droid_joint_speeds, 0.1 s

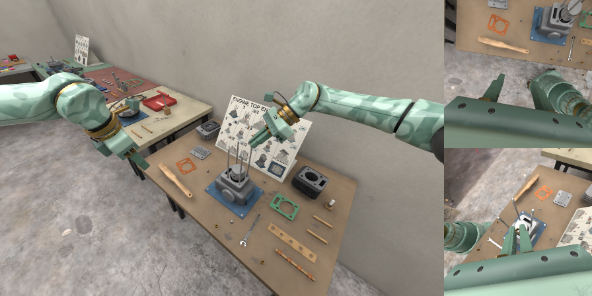R joints 99 33 -101 69 -66 74 -93, 580 -106 286, -5 66 -75, 100 9 1, 9. L joints 121 56 -115 112 -104 78 -13, 486 239 301, 19 -18 -96, -70 -72 0, 55. Torso joints 336. Base. Head 0 41. Camera 151 0 640, 75 0 -66, 0 -100 0

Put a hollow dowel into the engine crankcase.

[-0.19, -0.04, 0.01, -0.09, -0.01, -0.11, -0.09, 1.00, 0.00, -0.01, 0.00, -0.01, 0.00, 0.00, 0.00, 0.50, 0.000, 0.000, 0.000, 0.00, 0.00, 0.00]
